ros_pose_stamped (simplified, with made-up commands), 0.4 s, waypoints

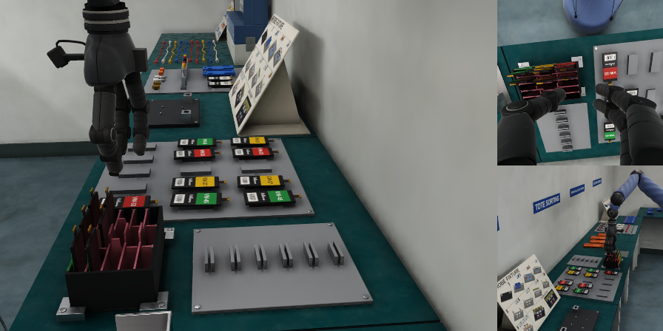R 539 -297 152, 1 2 -100, 34 94 2, 51, tips 0 -37 177, 15 36 178, -15 36 178. Camera 535 -1007 416, 25 89 -39, 96 -27 0
pose: {position: {x: 0.5392, y: -0.2973, z: 0.1517}, orientation: {x: 0.175, y: 0.985, z: 0.011, w: 0.002}}
gripper: {position: 0.0506}
thumb: {thumb_x: 0.0000, thumb_y: -0.0374, thumb_z: 0.1767}
index: {index_x: 0.0152, index_y: 0.0356, index_z: 0.1781}
middle: {middle_x: -0.0152, middle_y: 0.0357, middle_z: 0.1780}

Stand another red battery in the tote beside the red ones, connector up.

pose: {position: {x: 0.5507, y: -0.2164, z: 0.0962}, orientation: {x: 0.101, y: 0.995, z: 0.013, w: 0.006}}
gripper: {position: 0.0508}
thumb: {thumb_x: 0.0000, thumb_y: -0.0372, thumb_z: 0.1767}
index: {index_x: 0.0152, index_y: 0.0351, index_z: 0.1780}
middle: {middle_x: -0.0152, middle_y: 0.0351, middle_z: 0.1780}
